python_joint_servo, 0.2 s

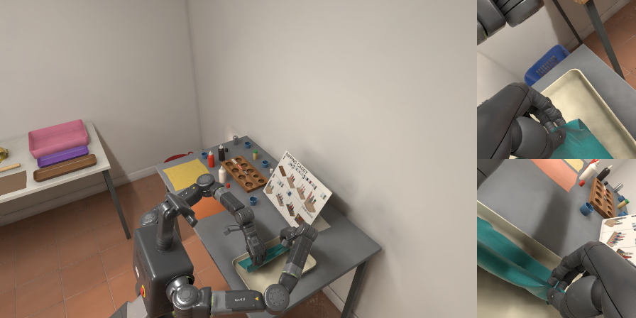R joints 101 31 -69 65 110 -84 -54, 614 -125 77, 0 2 -100, 1 100 2, 0, tips 15 43 122, 21 58 125, 4 57 125, -12 52 122, -28 54 109. L joints 113 14 -88 98 104 -54 -7, 432 -124 77, 0 -2 -100, 1 100 -2, 0, tips 16 -45 122, 21 -58 125, 4 -58 124, -12 -54 122, -27 -56 109. Torso joints 136. Base. Camera -30 -863 1281, 39 72 -58, 87 -49 -2
right.servo_j([1.760, 0.533, -1.213, 1.140, 1.928, -1.464, -0.943])
right.gripper.move(0.000)
right.move_thumb(0.015, 0.043, 0.122)
right.move_index(0.021, 0.058, 0.125)
right.move_middle(0.004, 0.057, 0.125)
right.move_ring(-0.012, 0.052, 0.122)
right.move_little(-0.028, 0.054, 0.109)
left.servo_j([1.980, 0.247, -1.544, 1.714, 1.821, -0.951, -0.128])
left.gripper.move(0.000)
left.move_thumb(0.016, -0.045, 0.122)
left.move_index(0.021, -0.058, 0.125)
left.move_middle(0.004, -0.058, 0.124)
left.move_ring(-0.012, -0.054, 0.122)
left.move_little(-0.027, -0.056, 0.109)
torso.move(0.136)
base.move(0.000, 0.000, 0.000)

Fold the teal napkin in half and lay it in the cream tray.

right.servo_j([1.750, 0.542, -1.210, 1.139, 1.925, -1.465, -0.957])
right.move_thumb(0.017, 0.052, 0.119)
right.move_index(0.020, 0.050, 0.122)
right.move_middle(0.004, 0.053, 0.123)
right.move_ring(-0.012, 0.053, 0.122)
left.servo_j([1.971, 0.229, -1.552, 1.704, 1.807, -0.940, -0.121])
left.move_thumb(0.017, -0.054, 0.118)
left.move_index(0.021, -0.049, 0.122)
left.move_middle(0.004, -0.055, 0.123)
left.move_ring(-0.012, -0.053, 0.122)
